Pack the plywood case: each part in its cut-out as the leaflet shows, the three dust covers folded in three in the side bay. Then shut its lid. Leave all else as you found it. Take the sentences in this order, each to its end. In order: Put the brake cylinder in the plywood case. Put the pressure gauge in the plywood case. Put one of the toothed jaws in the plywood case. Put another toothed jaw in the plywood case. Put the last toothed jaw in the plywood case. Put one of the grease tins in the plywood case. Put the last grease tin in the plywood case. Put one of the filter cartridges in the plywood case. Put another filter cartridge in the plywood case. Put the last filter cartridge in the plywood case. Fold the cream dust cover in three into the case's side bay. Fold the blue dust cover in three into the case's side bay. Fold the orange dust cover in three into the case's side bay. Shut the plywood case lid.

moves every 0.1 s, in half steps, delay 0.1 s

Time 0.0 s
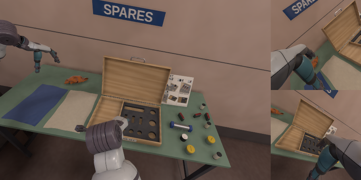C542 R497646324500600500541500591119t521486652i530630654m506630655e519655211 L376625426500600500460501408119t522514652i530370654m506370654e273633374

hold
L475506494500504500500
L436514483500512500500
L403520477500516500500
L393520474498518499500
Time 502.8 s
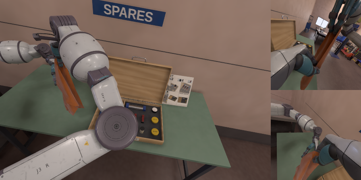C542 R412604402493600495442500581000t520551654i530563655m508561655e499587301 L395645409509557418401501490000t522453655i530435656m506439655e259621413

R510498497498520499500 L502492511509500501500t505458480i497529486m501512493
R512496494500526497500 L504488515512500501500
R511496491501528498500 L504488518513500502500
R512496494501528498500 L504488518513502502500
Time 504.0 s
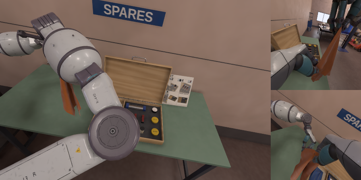C542 R417603398493600497493503600000t521551654i530564655m508561655e499574290 L399639420506575434400499490000t520450653i531437655m504441654e266613416

R503500492498528499500 L513486519514500501500
R502498494498528499500 L516486519513500502500
R499500494498526499500 L517486517512500501500e521478505
R499500494498518499500 L513492512509500501500
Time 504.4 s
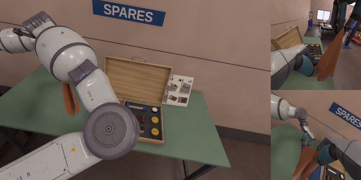C542 R418603397492600498514503599000t521551654i530564655m508561655e497570290 L402636425505581442400499490000t520450653i531438655m504441654e270609417

R500500497501508498500 L505496506
R500500500501502498500
hold
hold
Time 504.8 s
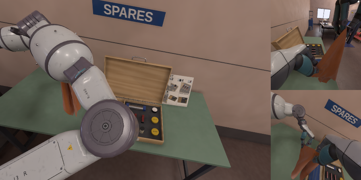C542 R418603397493600498520503598000t521551654i530564655m508561654e497569290 L403635426505583444400499490000t520450653i531438655m504441654e271608417

hold
hold
R498498499
hold
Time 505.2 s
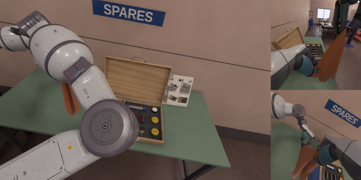C542 R418603397493600498519503598000t521551654i530564655m508561654e496569290 L403635426505583444400499490000t520450653i531438655m504441654e271608417

R498500499500502500500
hold
hold
hold
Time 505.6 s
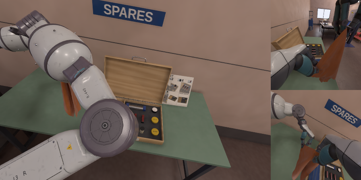C542 R417603396493600498520503598000t521551654i530564655m508561654e496569290 L403635426505583444400499490000t520450653i531438655m504441654e271608417

hold
hold
hold
hold
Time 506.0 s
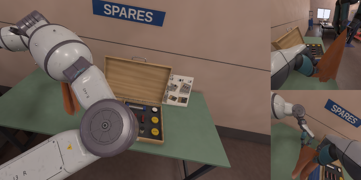C542 R417603396493600498520503598000t521551654i530564655m508561654e496569290 L403635426505583444400499490000t520450653i531438655m504441654e271608417

hold
hold
hold
hold
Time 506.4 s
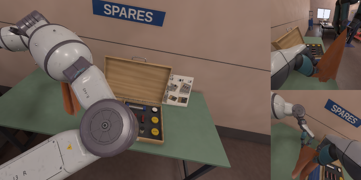C542 R417603396493600498520503598000t521551654i530564655m508561654e496569290 L403635426505583444400499490000t520450653i531438655m504441654e271608417

hold
hold
hold
hold
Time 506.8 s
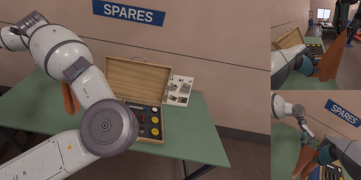C542 R417603396493600498520503598000t521551654i530564655m508561654e496569290 L403635426505583444401499490000t520450653i531438655m504441654e271608417

hold
hold
hold
hold
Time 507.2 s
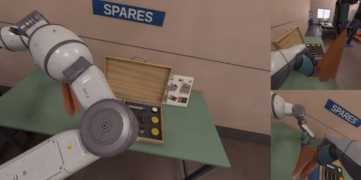C542 R417603396493600498520503598000t521551654i530564655m508561654e496569290 L403635426505583444400499490000t520450653i531438655m504441654e271608417

hold
hold
hold
hold
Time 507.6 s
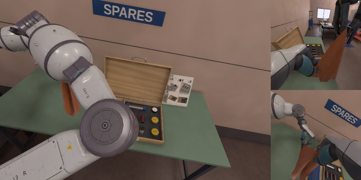C542 R417603396493600498520503598000t521551654i530564655m508561654e496569290 L403635426505583444400499490000t520450653i531438655m504441654e271608417

hold
hold
R504502498497510500500 L505494506504502501500
R509504494497520500500 L511488513509502501500
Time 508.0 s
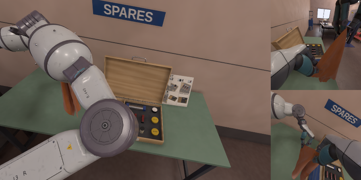C542 R417603396493600498521503598000t521551654i530564655m508561654e496569290 L403635426505583444400499490000t520450653i531438655m504441654e271608417

R510506493498524499500 L515484513513502502500
R509506491498524499500e491478496 L516486512513502502500
R507506493498524499500 L516484512513504502500
R507506493498524499500 L515482513510504503500
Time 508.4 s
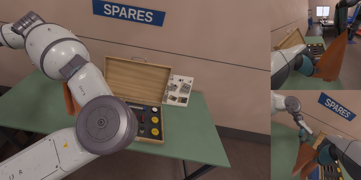C542 R419605395492600498537505593000t521551654i530564655m508560654e495566290 L406632430503587451400498492000t520450653i531438655m504441654e274606418

R507508493496524499500 L516484512510502503500
R508506496496522499500 L516484512513502502500
R505508496498522499500 L516482512513502502500
R505508494498524499500 L517482510513504502500
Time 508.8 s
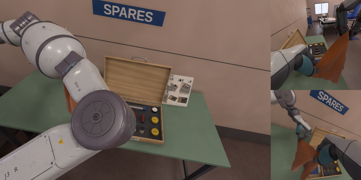C542 R421606394492600497552507585000t521551654i530564655m508560654e493563291 L409629433500591459400497494000t519449653i531439655m504441654e279602418

R506508495497524500500 L519484511512502501500
R507508497497524500500 L520482510512502501500e520474500
R506510499497524500500e486484509 L520482510512502501500
R504508498497524500500e484480508 L519482508513504502500
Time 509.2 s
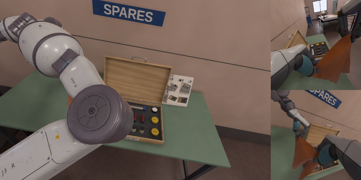C542 R422608393491600497566508575000t521551654i530564655m508561655e491561292 L413625435498594466400496495000t518449653i531439654m504440654e284598419

R502508497497524500500e486486512 L519482508513504502500
R502510497498524499500e488490513 L520480507513502502500
R506512499496524499500 L520482507512502501500
R506510499496522499500 L520484507512504501500
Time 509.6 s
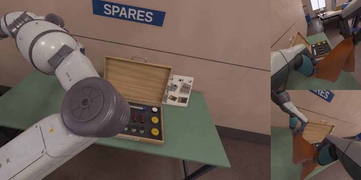C542 R423610392490599496580510560000t521551654i530564655m508560655e488558295 L418621437496597476400495497000t518449653i531439654m504440654e290593419

R504508501497522500500 L520482507512504501500
R503510500497524500500 L521480505513502502500
R502510501497524500500 L522480504513502502500
R503510502497524500500 L520482502512504501500
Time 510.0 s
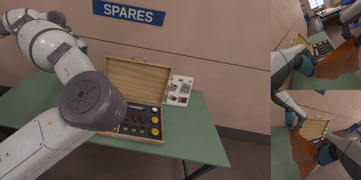C542 R424612392489599496587511547000t521551654i530564655m508560654e486557297 L422618439494598483400494499000t518449653i531439654m504440654e294590419

R503510502499524502500 L520482502512504501500
R503512502499524502500e486492512 L519482504512504501500
R503510502497524500500 L520482502513504502500
R502510504497522500500 L520482500513504502500
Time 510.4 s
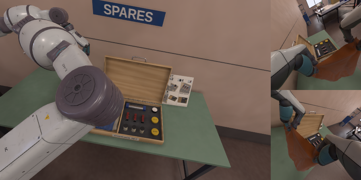C542 R425615393487599497594513531000t521551654i530564655m508560654e484556300 L426614440493599491400493501000t518449653i531439654m504440654e299586418

R502508504499522502500 L520480500512502501500
R504510505499522502500 L519482501512502501500
L514490501
R500502503498504499500
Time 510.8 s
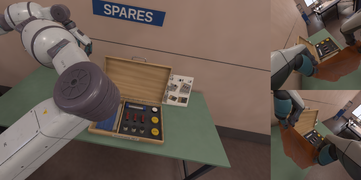C542 R425616393486599498598514516000t521551654i530564655m508560654e481556304 L430610440491600500400491503000t518449653i531439654m504440654e303583417

hold
hold
hold
hold
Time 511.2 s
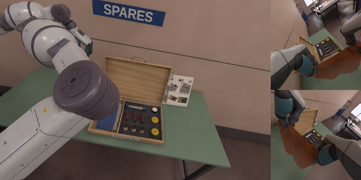C542 R425616394486599498598514515000t521551654i530564655m508560654e481556304 L430610441491600500400491502000t518449653i531439654m504440654e304582417

hold
hold
hold
hold
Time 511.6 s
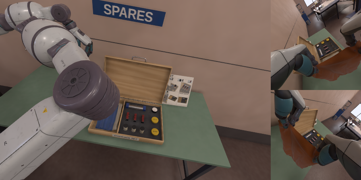C542 R425616394486599498598514515000t521551654i530564655m508560654e481556304 L430610441491600500400491502000t518449653i531439654m504440654e304583417

hold
hold
hold
hold
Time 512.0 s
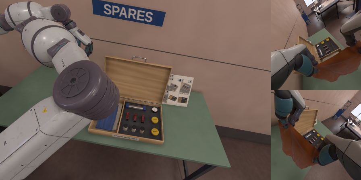C542 R425616394486599498598514515000t521551654i530564655m508560654e481556304 L430610441491600500400491502000t518449653i531439654m504440654e304583417

hold
hold
hold
hold
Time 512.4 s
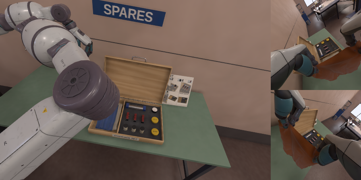C542 R425616394486599498598514515000t521551654i530564655m508560654e481556304 L430610441491600500400491502000t518449653i531439654m504440654e304583417

hold
hold
R527500497502502501500 L527500497e524494498
R555500495 L555500495e551488495
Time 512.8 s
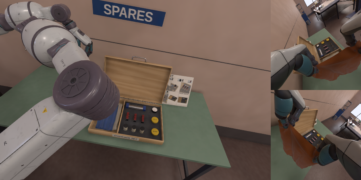C542 R425616394486599498598514515000t521551654i530564655m508560654e481556304 L430610441491600500400491502000t518449653i531439654m504440654e304583417

R572502493 L572500493
R573504491 L573500491
R566504494e526510464 L566502494
R558500495 L558500495
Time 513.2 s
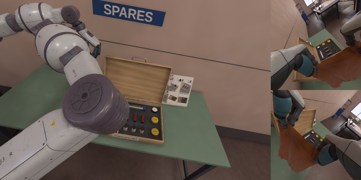C542 R440617392485599498598515515000t521551654i530564655m508560654e487559298 L445610439491600500400491503000t518449653i531439654m504440654e316581416

R554498494 L555498495
R556500494 L556500494e557494487
R558502495 L558500495e553492484
R558502495 L556500494
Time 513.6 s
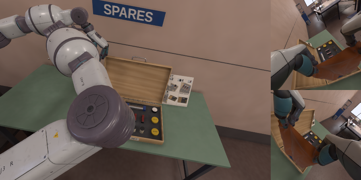C542 R453617391486599498598514515000t521551654i530564655m508560654e493562290 L458610438491600500400491503000t518449653i531439654m504440654e332580413

R554502494 L554500494
R551500495 L550500496
R545500496e512506477 L547500497
R545500496e511504478 L546500494
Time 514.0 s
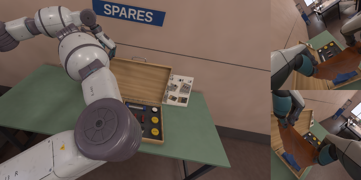C542 R463617391486599498598515515000t521551654i530564655m508560654e496565286 L468610438491600500400491503000t518449653i531439654m504440654e341580411

R544502494e511506478 L544500494
R544504494 L542500496
R541502495 L540504496
R538500498 L540500496
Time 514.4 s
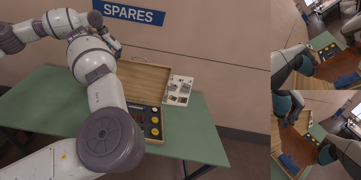C542 R472618390486599498598515515000t521551654i530564655m508560654e498566281 L477610437491600500400491503000t518449653i531439654m504440654e352581407

R534502497 L535502496
R531502498 L532502496
R530500497 L530502497e530496479
R527502497 L528502495
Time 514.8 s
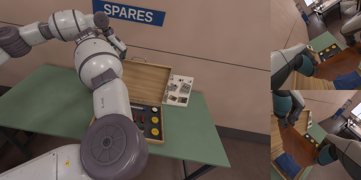C542 R479618389486599498598514515000t521551654i530564655m508560654e500568278 L484611436491600500400491503000t518449653i531439654m504440654e361582403

R524504498 L524500498
R521504498 L524502498
R521502498e501498491 L520502500
R518502498 L518504498
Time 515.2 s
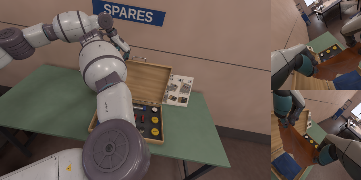C542 R485619389486599498598514515000t521551654i530564655m508560654e502570276 L490611435491600500400491503000t518449653i531439654m504440654e369582398

R514502498 L513502499
R508504499 L511502498
R508506499 L507506500
R507510500 L506510499
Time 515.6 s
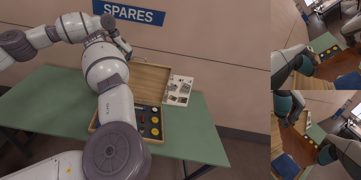C542 R487619388486599498598514515000t521551654i530564655m508560654e502570275 L493612435491600500400491503000t518449653i531439654m504440654e372582396

R507516500 L506516499
R506520499 L507520500
R506526499 L507526500
R506530499 L506528499
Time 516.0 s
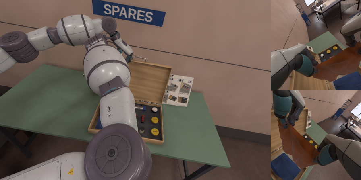C542 R489624388486599498598514515000t521551654i530564655m508560654e503572275 L494616435491600500400491502000t518449653i531439654m504440654e373585396

R506532499 L504532498
R504532501 L503532500
R503532500e504508498 L503532502
R503528500 L502528501
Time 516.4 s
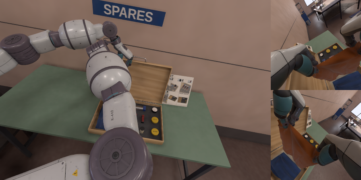C542 R490631388486599498598514515000t521551654i530564655m508560654e505575274 L495623435491600500400491502000t518449653i531439654m504440654e372588398

R501516498 L501518498
hold
hold
hold
